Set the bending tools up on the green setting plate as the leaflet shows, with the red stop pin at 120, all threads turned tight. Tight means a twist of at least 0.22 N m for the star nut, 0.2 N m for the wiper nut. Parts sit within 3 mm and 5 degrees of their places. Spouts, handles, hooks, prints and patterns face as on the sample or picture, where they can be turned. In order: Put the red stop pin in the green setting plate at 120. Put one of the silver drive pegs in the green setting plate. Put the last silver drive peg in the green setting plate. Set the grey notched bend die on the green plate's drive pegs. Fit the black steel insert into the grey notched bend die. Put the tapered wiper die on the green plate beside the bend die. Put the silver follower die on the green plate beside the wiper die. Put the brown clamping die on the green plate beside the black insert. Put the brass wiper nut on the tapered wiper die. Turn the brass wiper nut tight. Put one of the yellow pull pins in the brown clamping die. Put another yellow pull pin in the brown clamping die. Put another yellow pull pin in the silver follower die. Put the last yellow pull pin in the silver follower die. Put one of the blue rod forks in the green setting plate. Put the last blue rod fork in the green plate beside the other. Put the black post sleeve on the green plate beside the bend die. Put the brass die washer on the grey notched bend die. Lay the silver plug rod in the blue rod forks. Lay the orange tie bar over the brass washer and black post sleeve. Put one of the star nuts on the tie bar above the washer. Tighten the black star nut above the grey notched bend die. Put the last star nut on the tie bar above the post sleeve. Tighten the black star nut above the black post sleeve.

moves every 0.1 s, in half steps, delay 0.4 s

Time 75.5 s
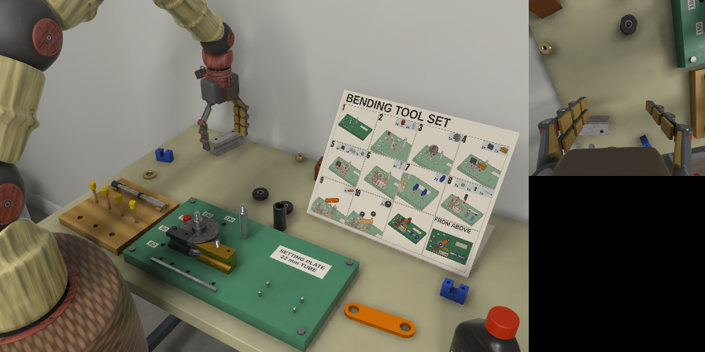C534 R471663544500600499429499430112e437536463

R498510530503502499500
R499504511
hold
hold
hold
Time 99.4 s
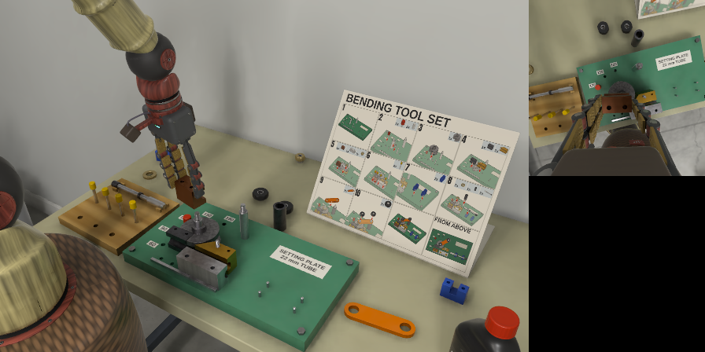C534 R457639452509599509573500431057e414491393

R492568489
R496570494
R498560495
R498540495
R498520495
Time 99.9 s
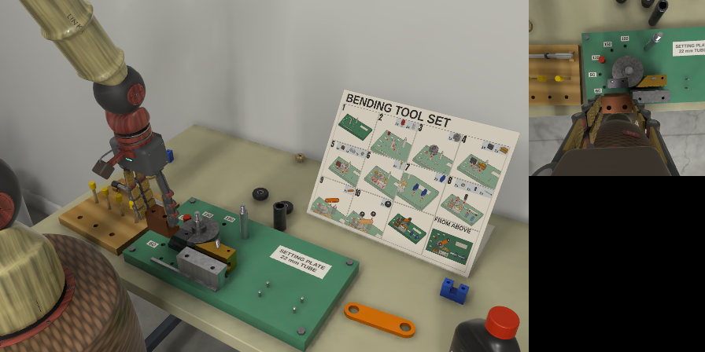C534 R446652441507599510584500445057e412493391

hold
R501496498
hold
hold
hold
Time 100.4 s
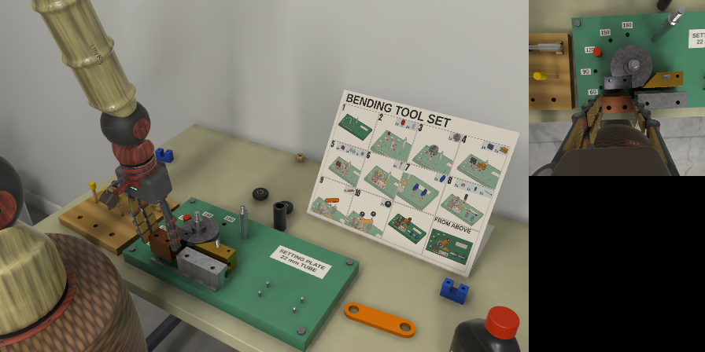C534 R445663441507599510584500445057e418499400

hold
R498494499
hold
R500496500
R501496498500498500500
hold
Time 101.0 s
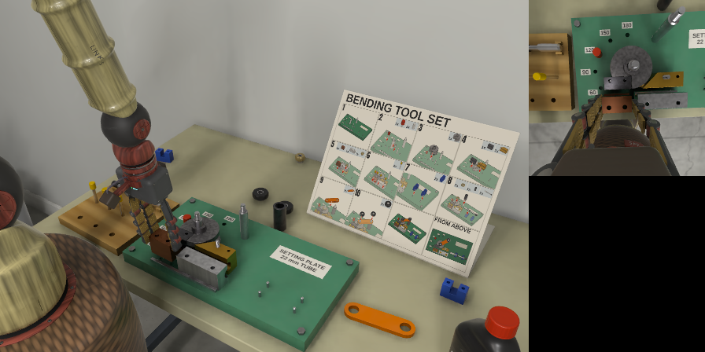C534 R446663441507599510584500445057e419499401

hold
R498494495
R497496492
R497498492
R498500495
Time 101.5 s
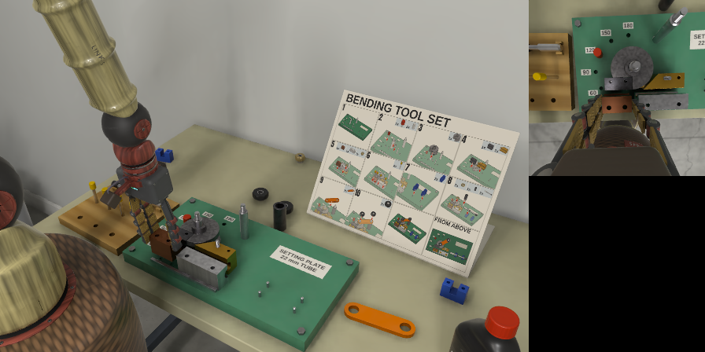C534 R446664441507599510584500446057e419499401

R499502497
R499502497
R500502496
R500502496
R499502497
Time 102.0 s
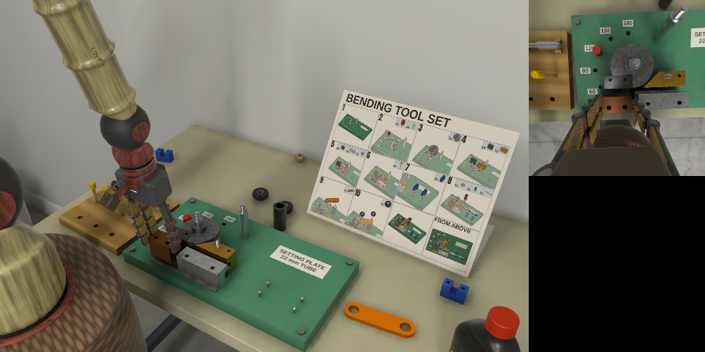C534 R445665441507599510584500446057e419500402

R499504497
R499506497
R499508497
hold
hold
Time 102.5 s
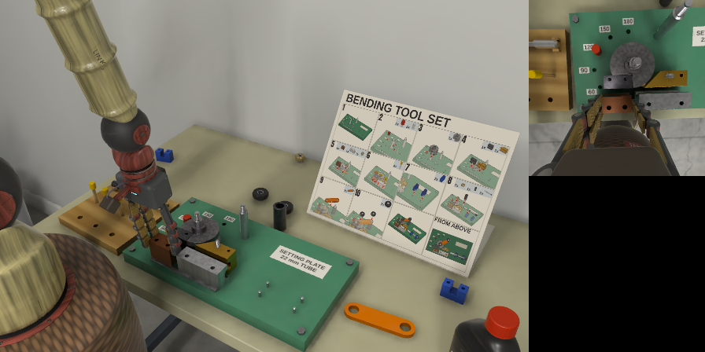C534 R445666440507599510584500446057e420500403

hold
hold
R496502494
R496500494
R496496494
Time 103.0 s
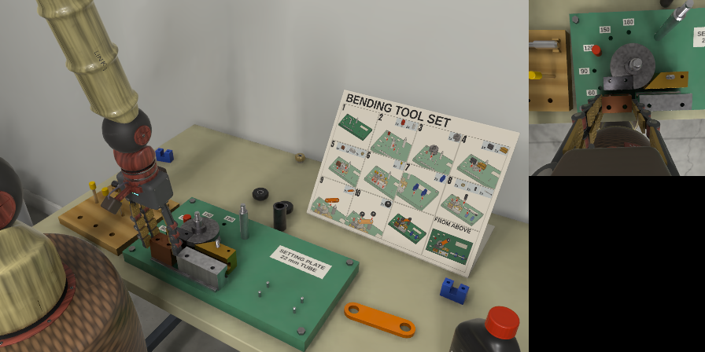C534 R446666441507599510584500446057e420500403

R496490494
R498488495
R501488498
R501490498
hold
hold
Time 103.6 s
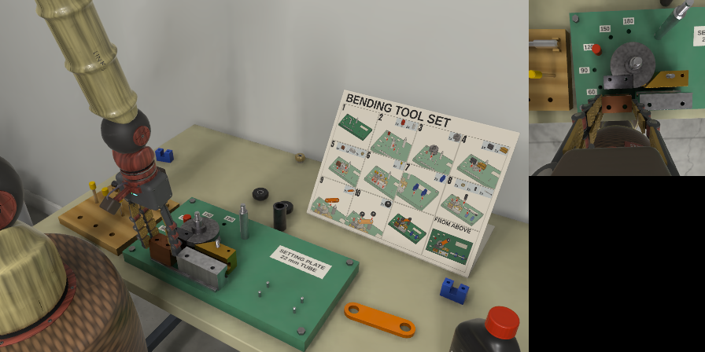C534 R445666440507599510584500446057e420500402

hold
R497494496506500496500
R498494495512500495500
R499494493510500494500
R500494496506500496500
